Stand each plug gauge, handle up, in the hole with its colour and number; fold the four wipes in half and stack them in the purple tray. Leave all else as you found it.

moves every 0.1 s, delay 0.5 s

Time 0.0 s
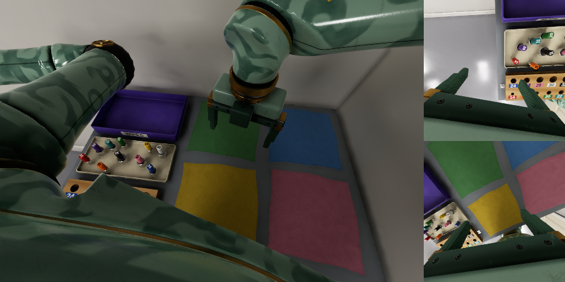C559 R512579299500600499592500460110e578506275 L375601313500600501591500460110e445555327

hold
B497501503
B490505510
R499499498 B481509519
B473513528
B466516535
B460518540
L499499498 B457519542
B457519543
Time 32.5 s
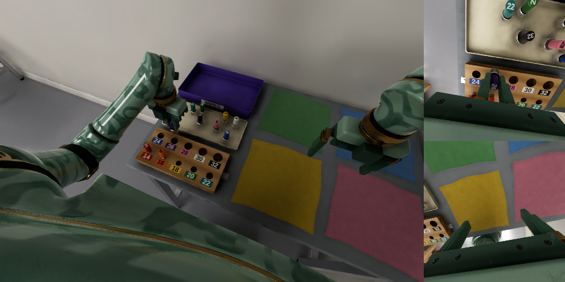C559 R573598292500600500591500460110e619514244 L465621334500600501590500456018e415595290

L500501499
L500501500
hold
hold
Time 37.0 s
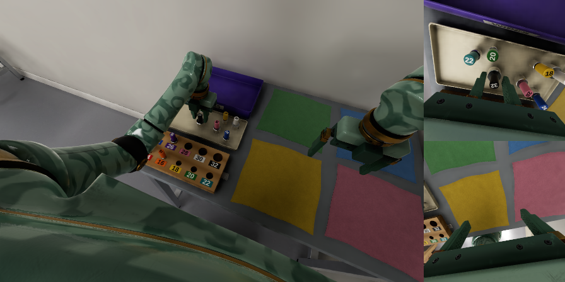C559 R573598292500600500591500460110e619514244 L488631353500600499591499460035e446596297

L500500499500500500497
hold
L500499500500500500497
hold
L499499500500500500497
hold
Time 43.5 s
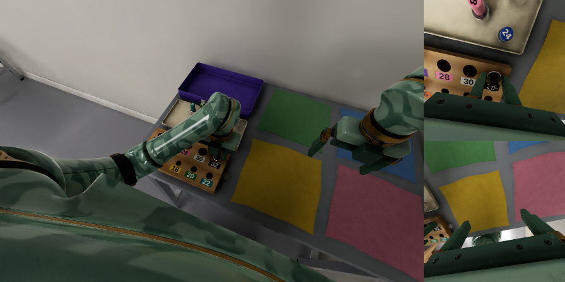C559 R573598292500600500591500460110e619514244 L503630314500600500591500460035e440601288

L513498533e521492511
L512505530e523496503
L510511525e525501492
L506514515e519504487
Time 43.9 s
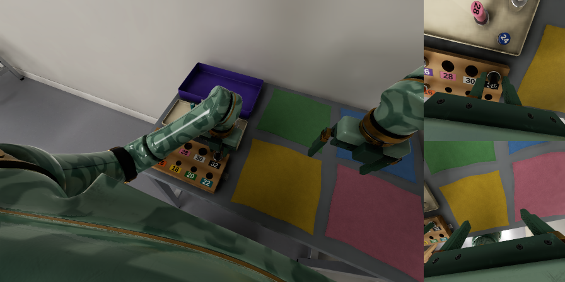C559 R573598292500600500591500460110e619514244 L505626318500600500591500460035e443598294

L502513505e510505488
L499508500e504505492
L499504500
hold
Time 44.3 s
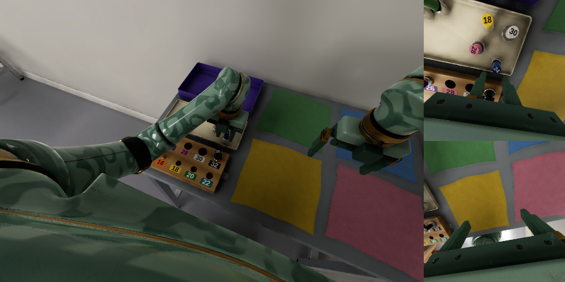C559 R573597292500600500591500460110e619514243 L510626331500600500591500460035e453596295

L500501499
L500500499
hold
hold
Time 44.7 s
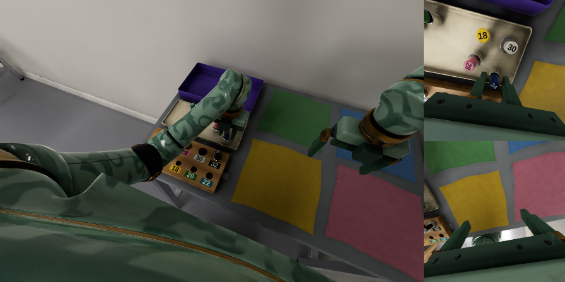C559 R573598292500600500591500460110e619514244 L511631334500600500592500460035e456598292

L500500500500500500497
hold
L500499499500500500497
hold
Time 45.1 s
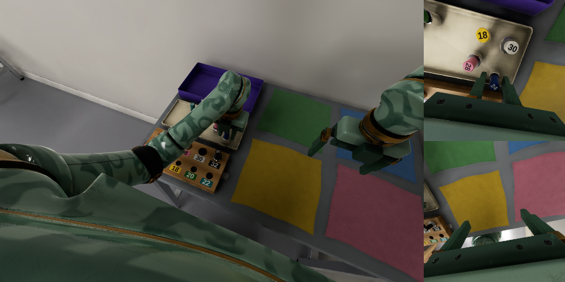C559 R573597292500600500591500460110e619514243 L511631334500600500591500460035e456598291

L499500500500500500497
L499500500
L500500500500500500497
hold
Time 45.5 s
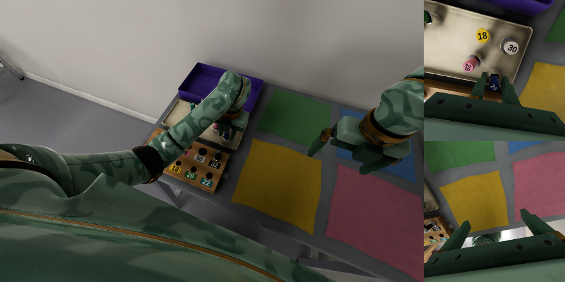C559 R573598292500600500591500460110e619514243 L512631334500600500591500460029e456598291

L500499499500500500497
hold
L499499500500500500497
L500500500
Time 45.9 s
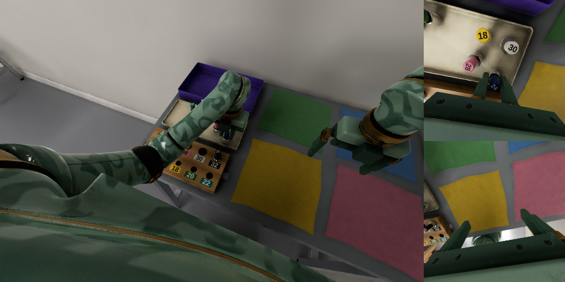C559 R573598292500600500591500460110e619514243 L511631334500600500591500460023e456598291

L500500500500500500497
hold
hold
L500500500500500500497
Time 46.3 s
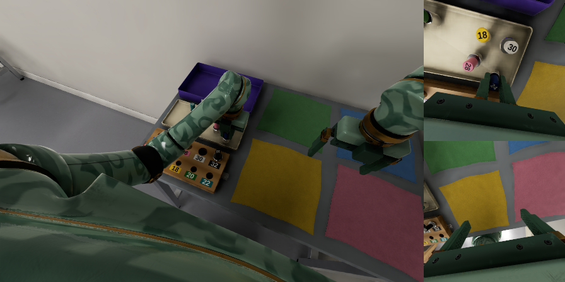C559 R573598292500600500591500460110e619514243 L511631334500600500591500460018e456598291

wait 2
L500496500
L500491499
L499486500
L498481500
L495476500
L492473500
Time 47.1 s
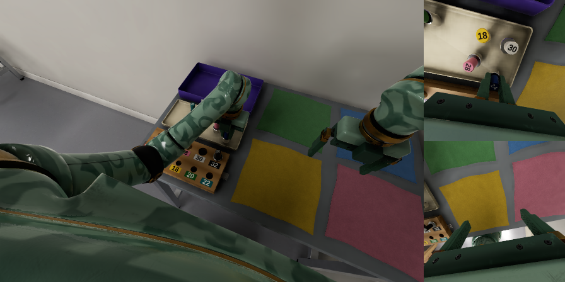C559 R573598292500600500591500460110e619514243 L511631334500600500591500460018e456597292

L484474501
L476476501
L469481500
L465488500
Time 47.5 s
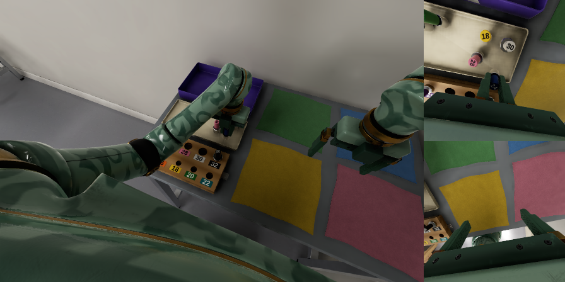C559 R573598292500600500591500460110e618514243 L510623334500600500591500460018e453595297

L462494501
L461498501
L461499501
L461500501
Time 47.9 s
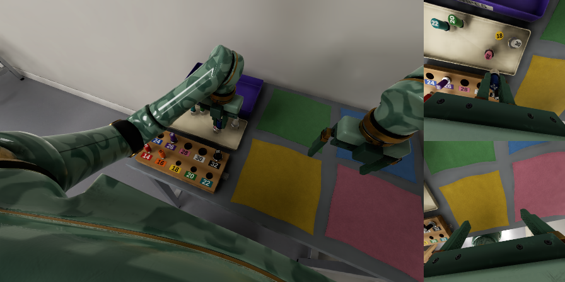C559 R573598292500600500591500460110e619514243 L501613334500600501591500459018e440588307

L461500501
L461500501
L461500500
L462500500e470496486
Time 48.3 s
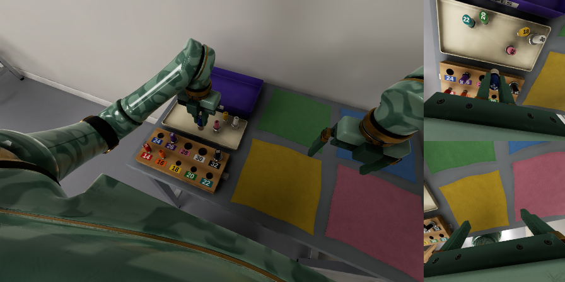C559 R573598292500600500591500460110e619514243 L485612335501600500591500460018e426587305

L463502501e473496485
L465505501
L473513500
L482519500e500514479
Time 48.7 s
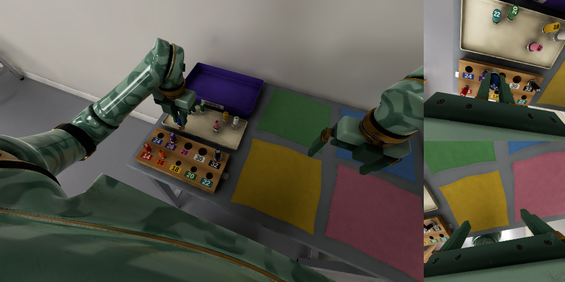C559 R573598292500600500591500460110e619514243 L469612336501600500591499460018e413587299

L490521500
L496519499
L499513499
L500507499
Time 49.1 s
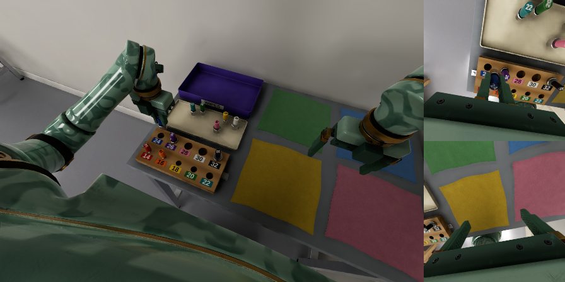C559 R573598292500600500591500460110e619514243 L455615336501600500591499460018e404588292

L500504500
L500503500
L500502500
hold
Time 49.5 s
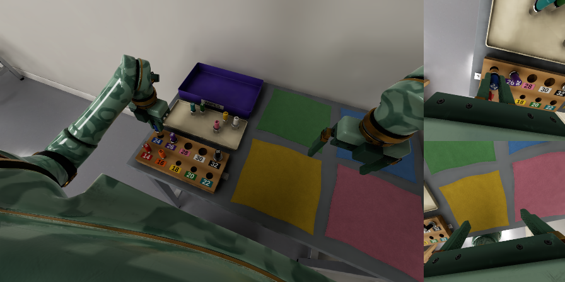C559 R573598292500600500591500460110e619514243 L452623336500600500591500460018e406593285

hold
hold
hold
L500500499
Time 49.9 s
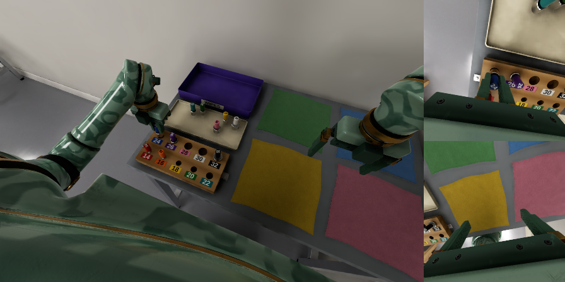C559 R573598292500600500591500460110e619514243 L452625336500600500592500460018e407594284

L500501499
L500501499
L500502500
L500503500
L500504499
L500505499
L500505500
